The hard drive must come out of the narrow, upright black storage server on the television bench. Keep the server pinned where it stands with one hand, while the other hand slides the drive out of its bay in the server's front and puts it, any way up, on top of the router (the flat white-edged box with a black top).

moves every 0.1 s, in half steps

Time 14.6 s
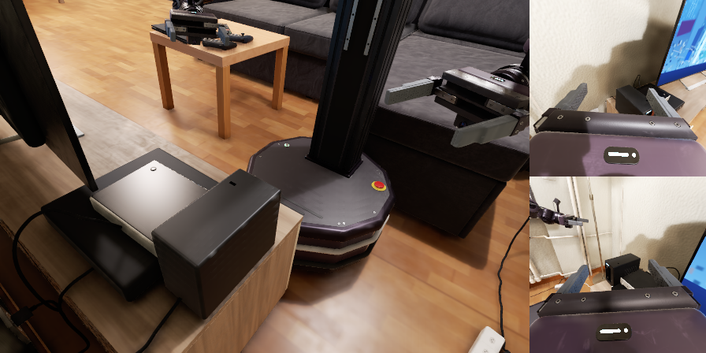C539 R467547429532507406406489467110e460462513 L552541336406513467467505594110e648462375

R501498502 L501498502
R501502502 L501502502
R501514502e500514500 L503514501e500514500
R503528501e500530500 L501528502e500530500
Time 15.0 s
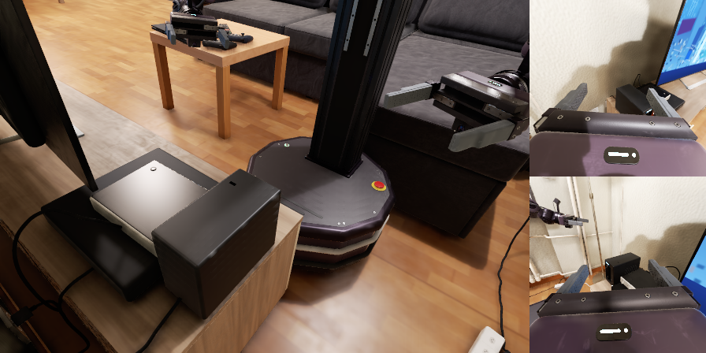C539 R467550430532507406406489467110e460464513 L552543336406513467467505594110e648463375

R502540499e500540500 L501538502e500540500
R500548500e503548497 L500546500e497548503
R501550502e505550496 L502550499e495550504
R503542501e502544499 L503544501e498544501
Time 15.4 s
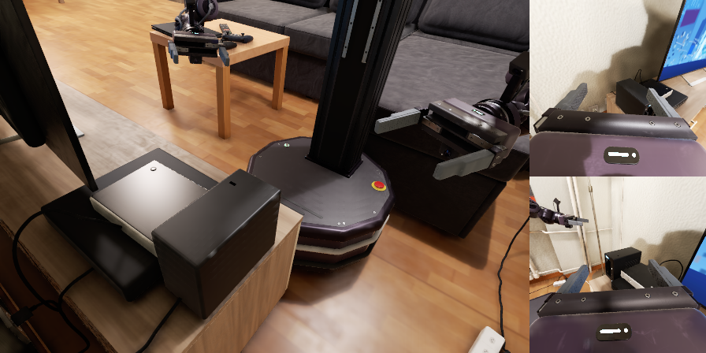C539 R467561429532507406406490467110e461474512 L552554336406513467467505594110e647474376

R501538502e498540501 L501538502e500540500
R501540502e500540500 L501540502e500540500
R500540500e500540500 L503540501e500540500
R500536500e498538501 L500536500e501538497
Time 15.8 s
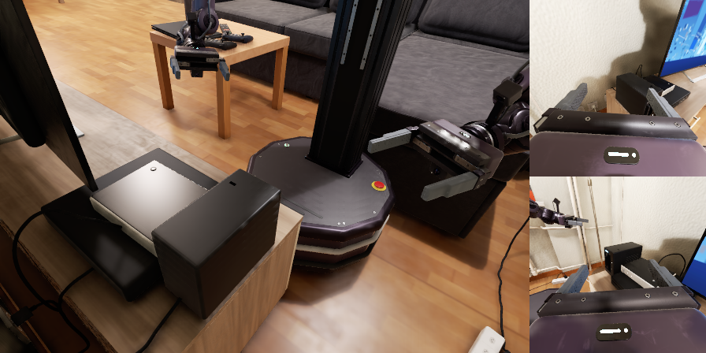C539 R467570429532507406406489467110e461483512 L552563336406513467467505594110e647483376

R501536502e498538501 L500536500e501538497
R503538501e500540500 L501538502e500540500
R503538501e500540500 L503538501e500540500
R500534500e499536503 L502534499e502536499
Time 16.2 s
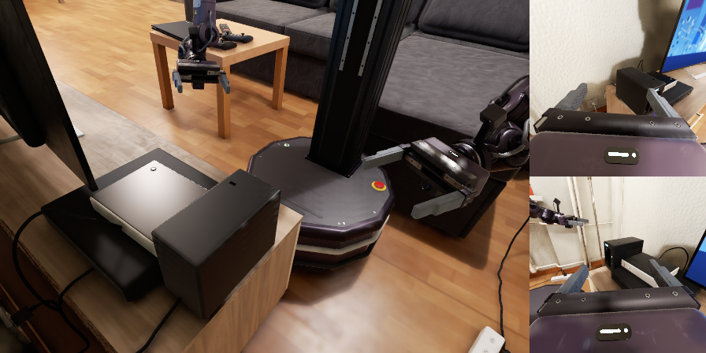C539 R467578430532507406406490467110e461492512 L552572336406513467467505594110e647492376

R500522500e494524506 L500522500e505526496
hold
hold
R501500502
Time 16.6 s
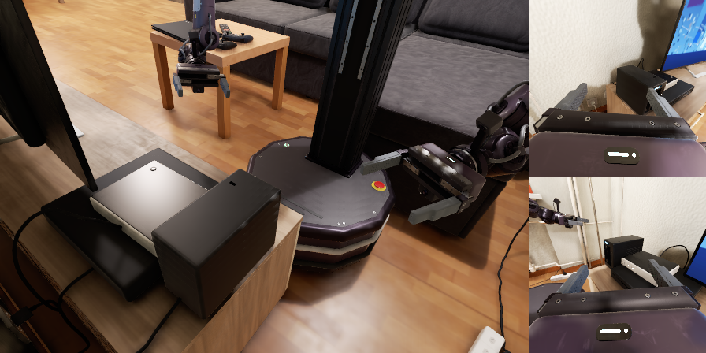C539 R467580430532507406406489467110e460495513 L552573336406513467467505594110e648495375

hold
hold
R510504491504504499497 L490502501501502496495
R519508479510510497490 L475502500501502491484
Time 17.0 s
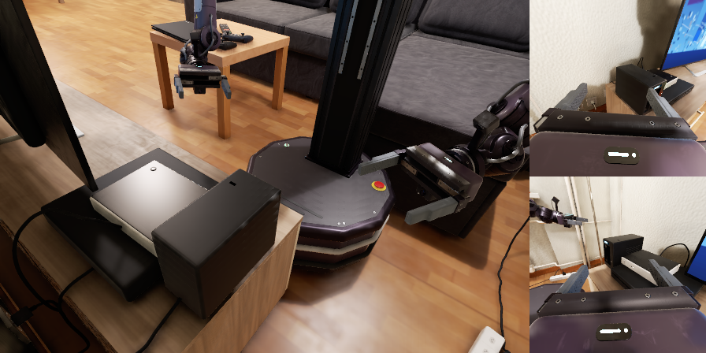C539 R469581428530509405405491469110e460495513 L550574336407515468468505595110e648495375

R529512465516514497500 L460502500503504484500
R536514457520518496482 L449504500506506479470
R543516450523522494500 L437506500507508475500
R548520449525524494483 L430506499508508472471
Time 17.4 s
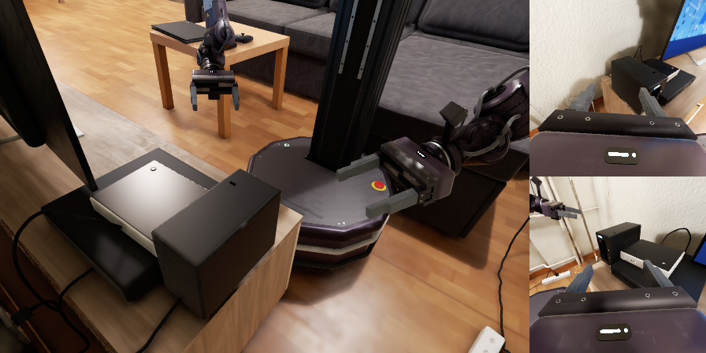C539 R477584418516523404401499483086e460495513 L537575335409532473474506596073e646493369

R548520449525524494500 L429504502508508472500
R548518449525524494492 L429504502507508470485
R548520449525524494500 L429504500507508470500
R547520449525524494492 L430504499507508470485
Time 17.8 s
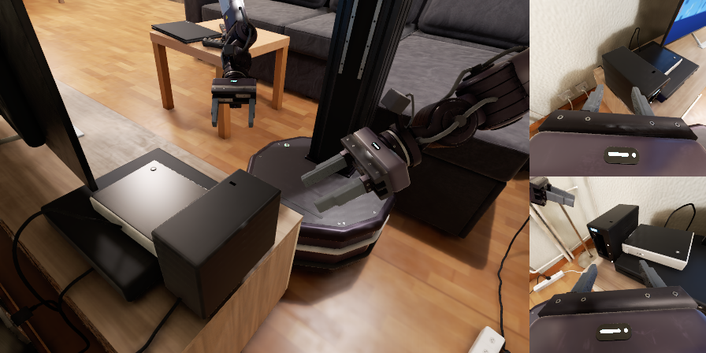C539 R488589406500541409400505502070e465500512 L521576335417552480481506598044e640495363

R546518447525524494500 L431502501507508470500
R547518449525524494492 L431502501508508472486
R547518451525526494500 L432504499508508472500
R547520451525526494492 L432504499507508470486
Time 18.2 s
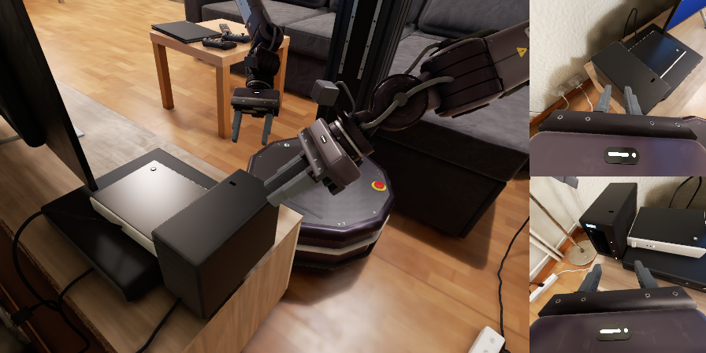C539 R498593394486558420403508523054e476511507 L505578335430570489487504599016e626501356

R549520450525524494500 L431502501507508470500
R548520453527524493492 L431504501508508472491
R550518452527524493500 L433514501507508477500
R550518452525524494492e557538416 L437526501505506482500
